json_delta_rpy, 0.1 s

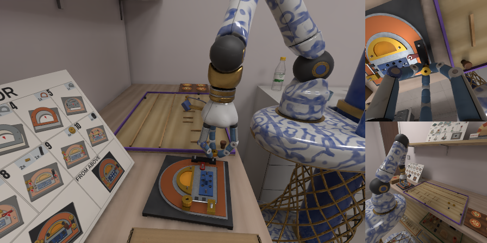R 388 231 58, 3 -1 -100, -79 -62 -1, 17, tips 0 -17 146, 14 8 146, -14 8 145. Base. Camera 451 669 348, 5 -90 -42, -100 -6 1

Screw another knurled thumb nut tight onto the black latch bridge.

{"arm": {"grip": 0.01}}
